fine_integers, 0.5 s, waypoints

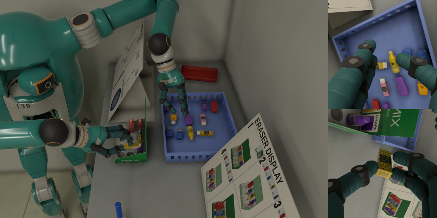R 464 215 155, -5 80 -60, 0 61 80, 16, tips 0 -14 145, 12 21 146, -12 17 146. L 409 439 176, 43 15 -89, -65 -64 -42, 24, tips 0 26 142, 12 -17 157, -12 -14 157. Base. Camera 1104 35 862, -68 34 -65, 43 90 2
46374,21513,15470,271,-27735,-13758,1556,0,-1369,14488,1151,2097,14650,-1152,1696,14584,40944,43929,17639,-25411,11288,-4848,2386,0,2568,14247,1151,-1653,15714,-1151,-1402,15674,0,0,0

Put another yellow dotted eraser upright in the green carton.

40218,21906,14112,12071,-30667,-10967,127,0,-750,14290,1151,2033,14665,-1151,955,14312,32254,55668,13959,-27359,8416,-2527,2349,0,2585,14250,1152,-1550,15712,-1151,-1798,15719,10,0,0
